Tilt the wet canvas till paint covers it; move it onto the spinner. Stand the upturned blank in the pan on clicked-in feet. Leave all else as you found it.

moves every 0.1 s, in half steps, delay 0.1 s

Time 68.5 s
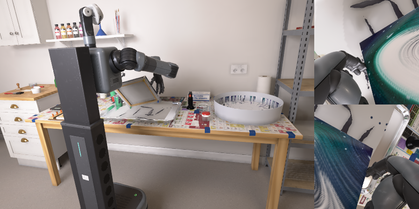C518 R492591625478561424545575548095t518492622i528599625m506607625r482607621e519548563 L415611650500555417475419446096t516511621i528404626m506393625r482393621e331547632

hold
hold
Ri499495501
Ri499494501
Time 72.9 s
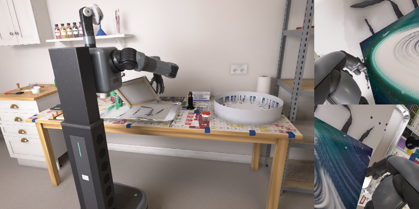C518 R492591625478562424545575548095t517492622i528598625m506607625r482607621e519548563 L415611650500555417475419447096t516511621i528404626m506393625r482393621e331547632

hold
Ri499494501
hold
hold
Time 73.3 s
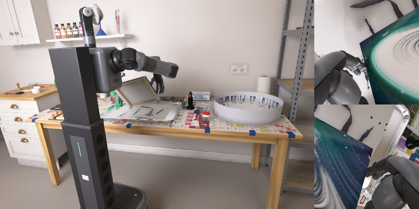C518 R492591625478562424545575548095t517492622i528598625m506607625r482607621e519548563 L415611650500555417475419447096t516511621i528404626m506393625r482393621e331547632

hold
hold
hold
hold
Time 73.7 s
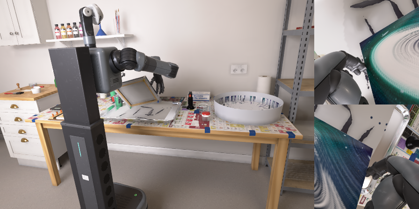C518 R492591625478562424545575548095t517492622i528599625m506607625r482607621e519548563 L415611650500555417475419447096t516511621i528404626m506393625r482393621e331547632

hold
hold
hold
hold
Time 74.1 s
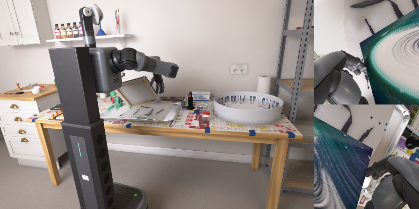C518 R492591625478561424545575548095t517492622i528599625m506607625r482607621e519548563 L415611650500555417475419447096t516511621i528404626m506393625r482393621e331547632

hold
Ri499493501
Rt510499500
hold
